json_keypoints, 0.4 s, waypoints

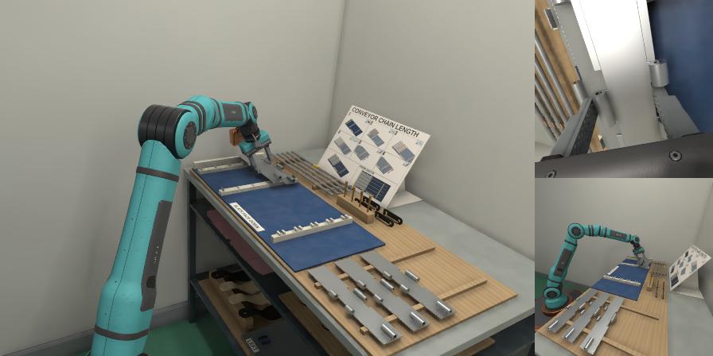R 492 786 70, 39 17 -90, -84 -34 -43, 59. Camera 266 -774 705, 14 90 -40, 99 -13 7
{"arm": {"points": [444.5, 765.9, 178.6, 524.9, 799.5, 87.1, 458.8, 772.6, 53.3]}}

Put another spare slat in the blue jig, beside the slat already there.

{"arm": {"points": [444.5, 768.0, 164.0, 518.9, 799.8, 68.9, 460.9, 775.5, 40.5]}}
